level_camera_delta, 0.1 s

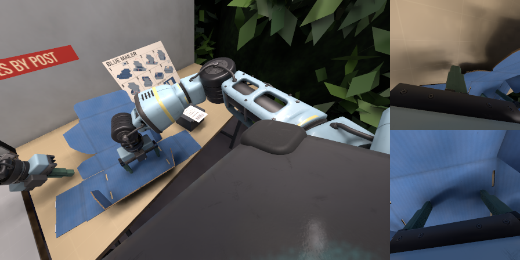R -211 493 265, 0 100 0, 78 0 62, 110. L -480 478 210, 28 89 37, 68 -45 57, 0. Base. Head -40 48. Camera 508, 0 74 67, 100 0 0

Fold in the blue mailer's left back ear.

R500505500500500500501 L488502495500499497501 B500500500 E500500
